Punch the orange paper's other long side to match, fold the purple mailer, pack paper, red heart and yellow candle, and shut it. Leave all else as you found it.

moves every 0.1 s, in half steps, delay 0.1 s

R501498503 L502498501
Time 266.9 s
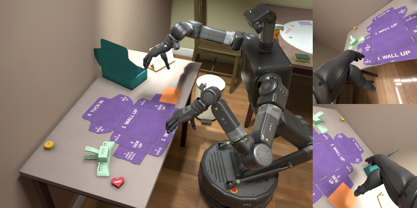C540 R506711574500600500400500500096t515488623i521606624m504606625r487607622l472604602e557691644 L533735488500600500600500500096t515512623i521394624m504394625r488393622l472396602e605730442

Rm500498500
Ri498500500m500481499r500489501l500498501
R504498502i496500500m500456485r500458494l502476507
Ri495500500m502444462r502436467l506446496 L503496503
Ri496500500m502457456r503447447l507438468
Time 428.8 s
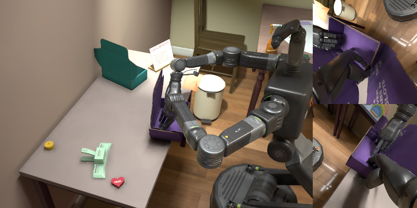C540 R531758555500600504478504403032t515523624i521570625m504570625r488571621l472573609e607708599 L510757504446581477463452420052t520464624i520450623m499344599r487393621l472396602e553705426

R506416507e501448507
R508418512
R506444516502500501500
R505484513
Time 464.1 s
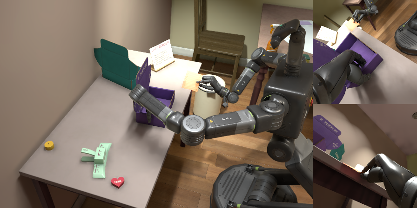C540 R571767618407517532484401505000t515541626i516554626m506544575r490540566l478540559e666733640 L500755525496600494448493415037t515480625i520427626m505429625r488432622l471428610e540707456

Rt500505498m500500499 Lt500517500i501483500m499481500r500479500l501483500
Rt501509496i502488496m500500497r500500497l501500498 Lt500518500i500483500m500481500r500482501l501485498
Rt501511496i502487496 Li500487500m500485500r500483500l502490497
Rm500500497r500500497l501501497 Lr500489499l501491497
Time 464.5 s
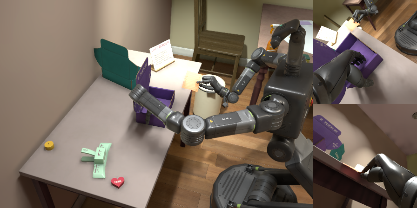C540 R571767618407517532484401505000t515540625i516553626m506544572r490540564l479540558e666733640 L500755525496600494448493415080t515501625i521406626m504407626r488409622l472408608e540707456

Rm500500497r500500497
Rm500500497r500500497l501500498
Rm500500497r500500497l500500498
Rm500500497r500500497l500500498
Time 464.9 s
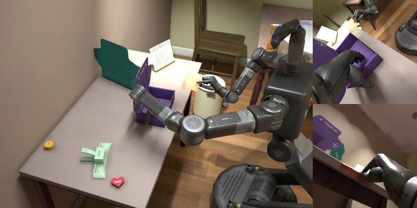C540 R571767618407517532484401505000t515540625i516553626m506544569r490540561l479540555e666733640 L500755525496600494448493415085t515503625i521403626m504403626r488403621l472402606e540707456

Rm500500497l500500498
Rm500500497r500501497l500501498
Rm500500497l500501498
Rm500500497l500501498 L502494501
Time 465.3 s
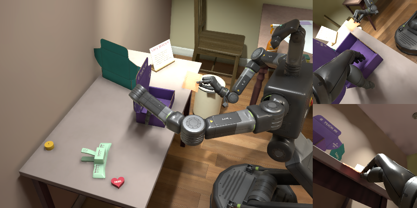C540 R571767618407517532484401505000t515540625i516553626m506544565r490541558l479541553e666733640 L500755525496600494448493415085t515503625i521403626m504403626r488403621l472402606e540707456

Rm500501498r499501498 L502478501
L502456501
Rm500501499 L502428496500498500500
Rr500502499 L500416491500494500500
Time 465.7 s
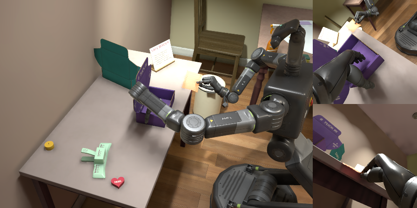C540 R571767618407517532484401505000t515540625i516553626m506545563r490542556l478542551e666733640 L500748525496600494448493415085t515503625i521403626m504403626r488403621l472402606e540705456

L492434474500480500500
L484470458500468500500
L479498444500460500500
L477506444502458501500e519498438
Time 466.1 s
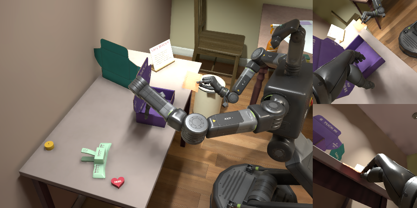C540 R571767618407517532484401505000t515540625i516553626m506545563r490543556l478542551e666733640 L497740518497600493463493407085t515503625i521403626m504403626r488403621l472402606e542702449

L479506444502458501500
L479504444502458501500
L481504445502458501500
L479506444501458503500
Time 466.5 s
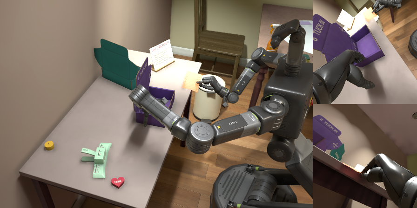C540 R571767617407517532484401505000t515540625i516553626m506545563r490543556l478542551e666733640 L493742508499600494491494401085t515503625i521403626m504403626r488403621l472402606e546702438

L479506444501458503500
L478504446501458503500
L480504447502458501500
L480504447502458501500
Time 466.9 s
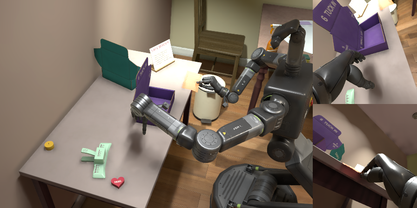C540 R571767617407517532484401505000t515540625i516553626m506545563r490543556l478542551e666733640 L489743497499600494518495402085t515503625i521403626m504403626r488403621l472402606e551703429

L481504445502458501500
L479504444501458503500
L479504444501458503500
L479504444501458503500
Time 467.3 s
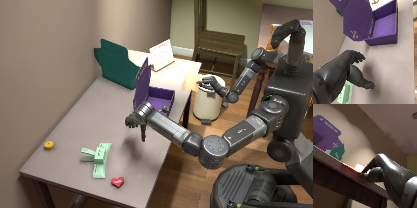C540 R571767617407517532484401505000t515540625i516553626m506545563r490543556l478542551e666733640 L484744487500600495545496411085t515503625i521403626m504403626r488403621l472402606e556703422

L480504447500458500500
L481506445500458500500
L481506445502458501500
L479506444501458503500
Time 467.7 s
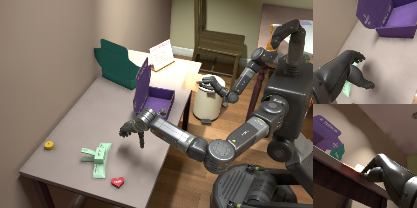C540 R571767617407517532484401505000t515540625i516553626m506545563r490543556l478542551e666733640 L480746476501600496568497427085t515503625i521403626m504403626r488403621l472402606e560703417

L478504446501458503500
L480504447499460502500
L481504445501458503500
L481504445501458503500
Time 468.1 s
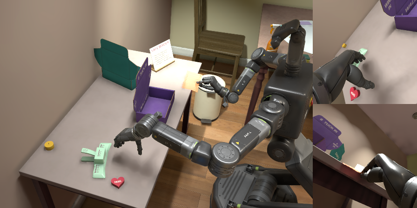C540 R571767617407517532484401505000t515540625i516553626m506545563r490543556l478542551e666733640 L476747466501600497585498448085t515503625i521403626m504403626r488403621l472402606e563703414

L479504444502458501500
L478504446500460500500
L479504444500458500500
L481504445501458503500
